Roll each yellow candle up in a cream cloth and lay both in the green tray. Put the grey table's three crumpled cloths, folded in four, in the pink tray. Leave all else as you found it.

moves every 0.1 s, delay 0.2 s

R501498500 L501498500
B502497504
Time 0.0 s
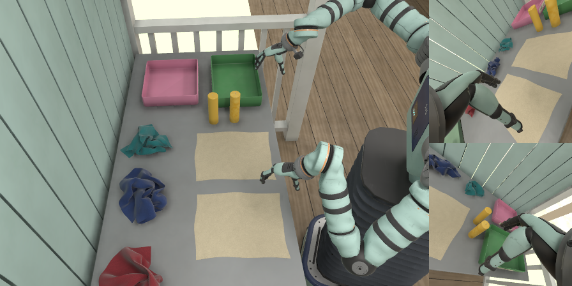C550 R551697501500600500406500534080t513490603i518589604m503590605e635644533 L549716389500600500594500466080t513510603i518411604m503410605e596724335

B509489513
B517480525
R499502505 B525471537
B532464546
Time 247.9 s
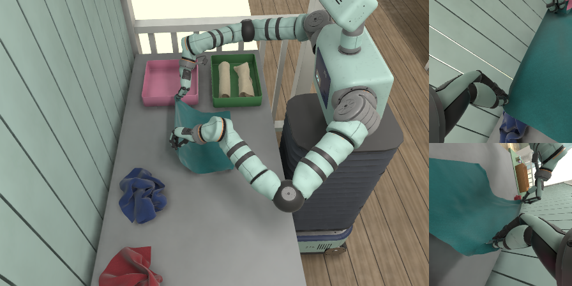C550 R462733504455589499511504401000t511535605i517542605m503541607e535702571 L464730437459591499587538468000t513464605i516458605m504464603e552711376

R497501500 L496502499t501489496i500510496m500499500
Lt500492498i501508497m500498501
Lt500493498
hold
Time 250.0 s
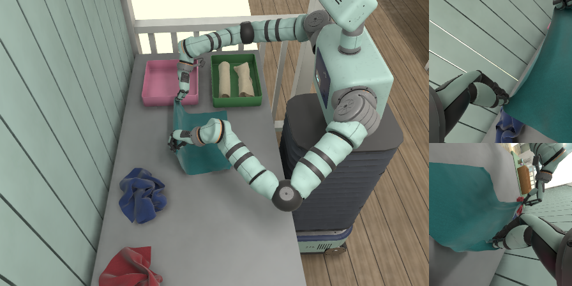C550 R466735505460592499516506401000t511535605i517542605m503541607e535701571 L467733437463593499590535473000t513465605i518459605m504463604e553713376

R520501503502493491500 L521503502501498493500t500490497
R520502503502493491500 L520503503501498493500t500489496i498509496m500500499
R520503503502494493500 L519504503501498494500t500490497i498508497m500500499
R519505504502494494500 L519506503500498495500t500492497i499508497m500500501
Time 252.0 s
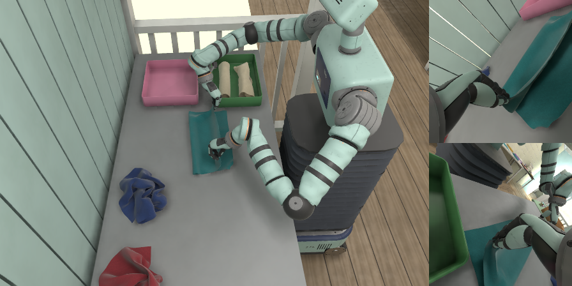C550 R501753512499600499558500418000t511535605i517542605m503541607e541708577 L503753443495600500599505489000t513465605i519459605m504462604e563724375

R509509502501495498500 L508510501500498498500
R508509502501495498500 L508510501500498498500
R507508502500496498500 L507509501500498498500
R506508502500496498500 L505508501
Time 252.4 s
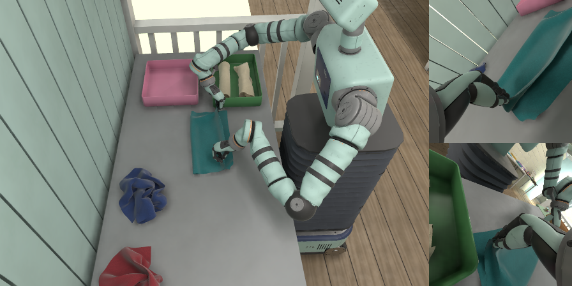C550 R504757513502600500563499422000t511535605i517542605m503541607e541709576 L506757444497600500600503491000t513465605i519459605m504462604e564726376

R504506501500496498500 L504506501500499499500
R503504500500497499500 L503504500
hold
L501500500
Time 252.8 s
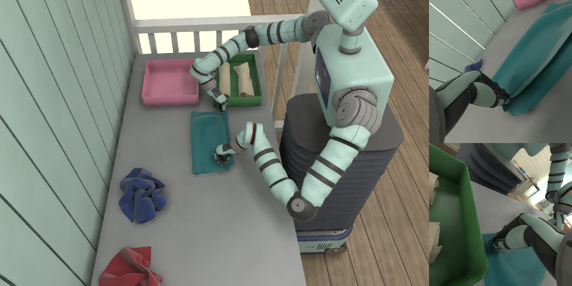C550 R506761514505600500568497427000t511535605i517542605m503541607e541711575 L508761444500600500600500493000t513465605i519459605m504462604e566728377

hold
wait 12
R502499500 L502499500
R503500501 L503500500
R504501501 L503502500
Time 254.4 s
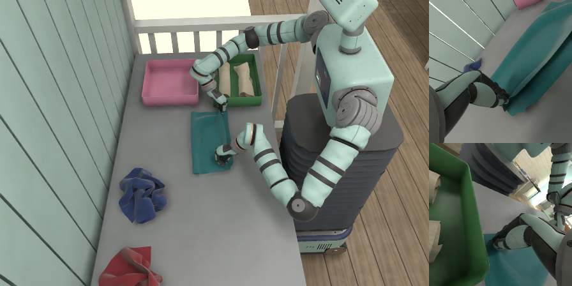C550 R507762514505600500569496427000t511535605i517542605m503541607e541711575 L508762444500600500600500493000t513465605i519459605m504462604e566728377

R504502501 L504502501
R505502501 L505502501t500492497
R505502500 L504503500t500493498
R505502500 L504502500
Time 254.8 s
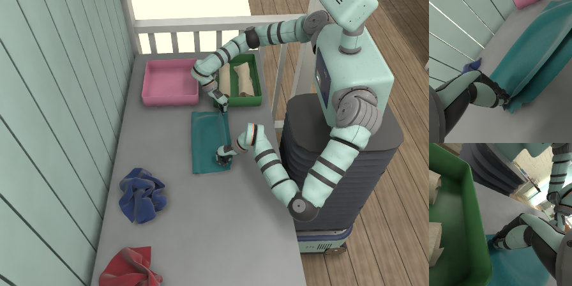C550 R508763514505600500569496427000t511535605i517542605m503541607e542712576 L509763444500600500600500493000t513465605i519459605m504462604e567729377

R505502501 L504501500
R505501501 L504501500
L503501500
R502499500
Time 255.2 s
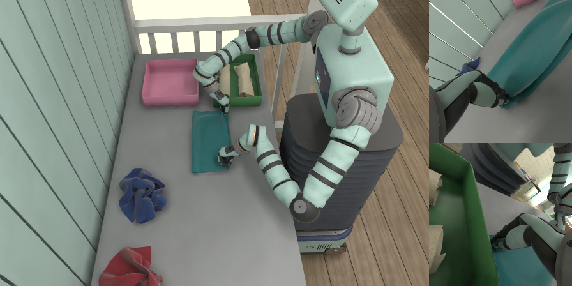C550 R510765514505600500569497427000t511535605i517542605m503541607e543713576 L511765444500600500600500493000t513465605i519459605m504462604e568729376

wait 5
R501499500t503514495m501493496 Li498506498
Rt503508497i500497499m501498497 Lt500498499i499501500m500495501
Rt502496499i501508501m500508498 Lt500506499i499492500m500488501
Rt502490499i500513500m500513500 Lt500511499i500487500m500486501
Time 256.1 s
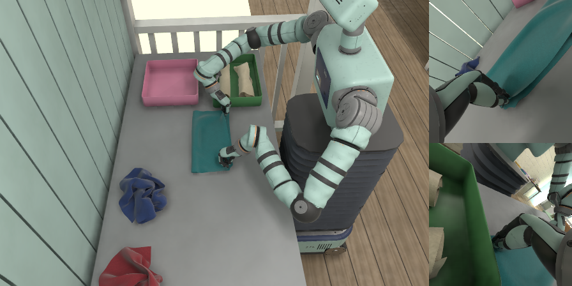C550 R510765514505600500569496427000t511535605i517542605m503541607e543713577 L511765444500600500600500493000t513465605i519459605m504462604e569730376

Rt502488499i500515500m500512499 Lt500512500i499487500m500488501
Ri500508499 Lt500509500i499490499m500489501
Rt500496500i500502500m500502499 Lt500504500i499496499m500494500
Lt500501500i500501500m500498500
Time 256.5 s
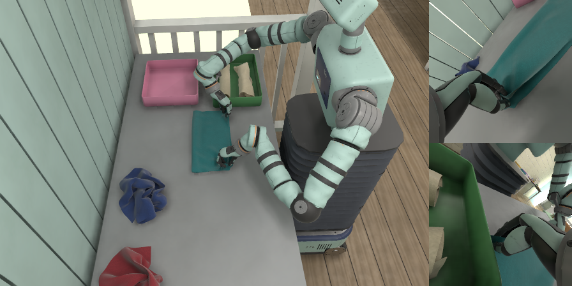C550 R510765514505600500569496427015t513526604i518555606m503554606e543713577 L511765444500600500600500493015t513474604i518446606m504448605e569730376

Lm500501500
Lt500499500
hold
hold
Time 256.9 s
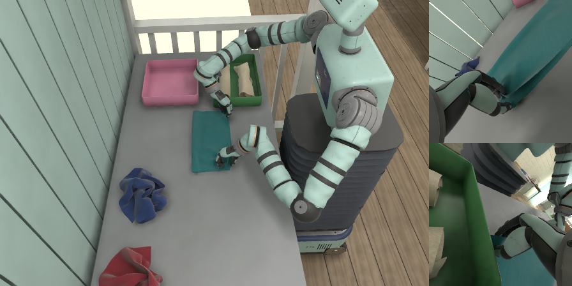C550 R510765514505600500569496427018t513524604i518555606m503555605e543713577 L511765444500600500600500493019t513477604i518445605m504445605e569730376

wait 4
R503498500 L501497500
R504497501 L502496500
R506495501 L502495500
R507494501 L502493499
R508493500 L503491499
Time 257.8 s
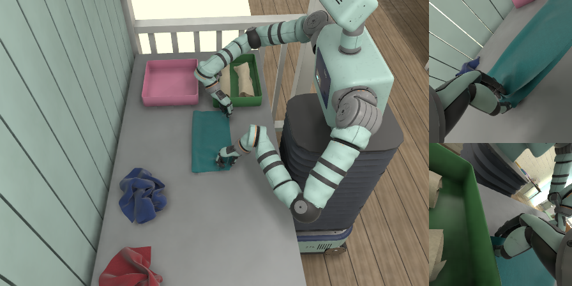C550 R511765514505600500569496427018t513524604i518555606m503555605e544713577 L511765444500600500600500493018t513476604i518445605m504445605e569730376

R508492500 L503491498
R507491500500503501500 L503491498
R507491499500506501500 L504491498
R507490498500510502500 L505490498500503501500
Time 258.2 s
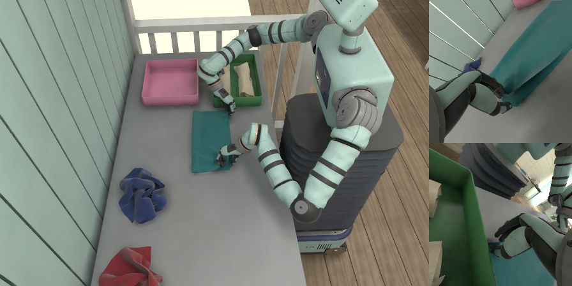C550 R514762515505600500569497427018t513524604i518555606m503555605e545712580 L512762444500600500600500493018t513476604i518445605m504445605e568729375

R507488498499513503500 L506489497500506501500
R507488498499514503500 L508489495500509502500e503487485
R507487498499515503500 L509489493500510503500
R507486498499515504500 L511487491499511503500
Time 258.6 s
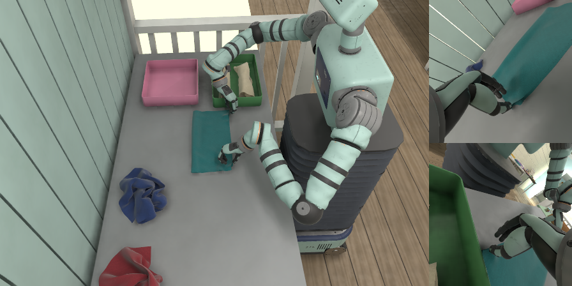C550 R517757514501600499555499417018t513524604i518555606m503555605e550711587 L514757442498600500599502487018t513476604i518446605m504445605e570725371

R507485498500514504500 L513487489499511502500
R508484498500514503500 L514487487500510502500
R507484498499513503500 L514486488500510502500
R505486498499511502500 L512488490500508502500
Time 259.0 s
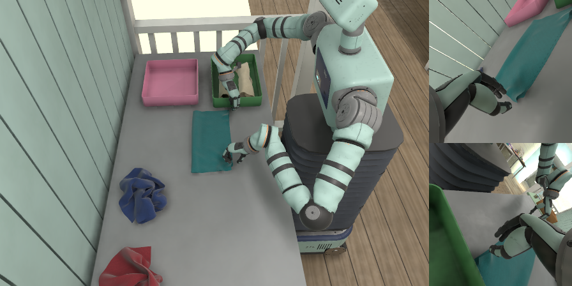C550 R519752513495600500535501406018t513524604i518555606m503555605e554708593 L519752438494600500595506471018t513476604i518446605m504445605e575717362

R504489499499508502500 L509491492500506501500
R503494500500504501500
R501498500500501500500 L502498499500501500500
hold
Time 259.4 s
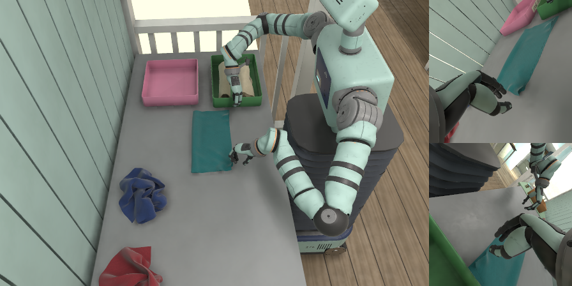C550 R521747512491600500520501402018t513524604i518555606m503555605e557706596 L523748434491600500591508460018t513476604i518446605m504445605e579711357

hold
R496500491500501500500t500497500i500503500m500503500 L501498499
R490501479500502499500t500492500i500508500m500509500 L501498497
R485502468499502498500t500488500i500512500m500512500 L500498494
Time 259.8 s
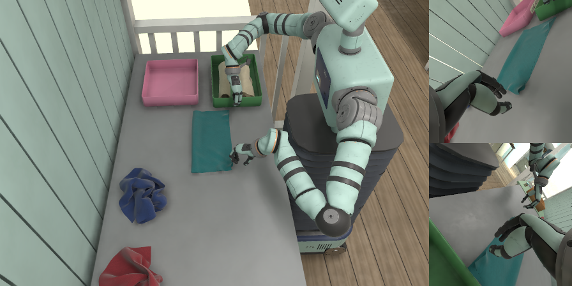C550 R521747512491600500519501402018t513524604i518555606m503555605e555707594 L523748434492600500591508460018t513476604i518446605m504445605e580710356

R481503460499503498500 L500497492
R480503458499504498500 L501497491
R481503459499504498500 L502498492
R483504461499504499500 L502497492
